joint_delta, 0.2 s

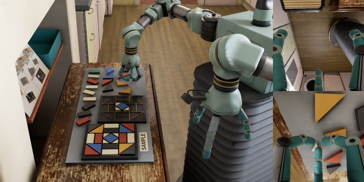R joints 86 97 -104 121 -125 88 -112, 281 -494 791, 0 1 -100, 37 -93 -1, 16, tips 0 -16 133, 14 8 133, -14 8 132. L joints 113 49 -90 101 -120 131 -84, 466 275 1052, 0 0 -100, 0 -100 0, 142, tips 0 82 147, 71 -41 147, -71 -41 147. Torso joints 289. Base. Camera 1002 745 1600, -44 -73 -52, -86 51 1

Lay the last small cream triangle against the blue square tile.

R515549474497495488447501t500499500i500500500m500500500 L502499499497500501498500 T499 B500500500
